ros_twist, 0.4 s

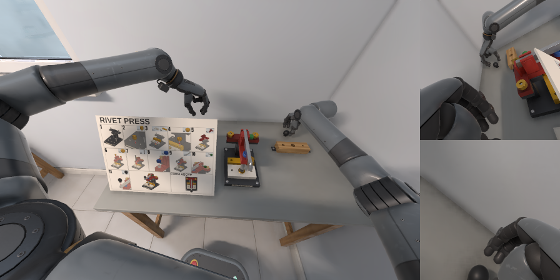R 781 -259 826, 0 0 -100, 98 19 0, 49, tips 17 14 124, 26 79 125, 6 79 125, -13 41 66. L 577 180 1005, 0 -6 -100, -53 85 -5, 19, tips 17 -29 123, 25 -65 124, 6 -65 125, -13 -40 66. Base. Head 14 46. Camera 128 19 1333, 67 17 -72, 24 -97 0

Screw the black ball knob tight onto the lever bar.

right_twist: {linear: {x: 0.000, y: 0.003, z: -0.021}, angular: {x: 0.00, y: 0.01, z: 0.00}}
right_gripper: {position: 0.049}
right_thumb: {thumb_x: 0.000, thumb_y: 0.000, thumb_z: 0.000}
right_index: {index_x: 0.000, index_y: 0.000, index_z: 0.000}
right_middle: {middle_x: 0.000, middle_y: 0.000, middle_z: 0.000}
right_ring: {ring_x: 0.000, ring_y: 0.000, ring_z: 0.000}
left_twist: {linear: {x: 0.000, y: 0.000, z: 0.000}, angular: {x: 0.00, y: 0.00, z: 0.00}}
left_gripper: {position: 0.019}
left_thumb: {thumb_x: 0.000, thumb_y: 0.000, thumb_z: 0.000}
left_index: {index_x: 0.000, index_y: 0.000, index_z: 0.000}
left_middle: {middle_x: 0.000, middle_y: 0.000, middle_z: 0.000}
left_ring: {ring_x: 0.000, ring_y: 0.000, ring_z: 0.000}
cmd_vel: {linear: {x: 0.000, y: 0.000}, angular: {z: 0.000}}
head: {pan: 0.00, tilt: 0.00}
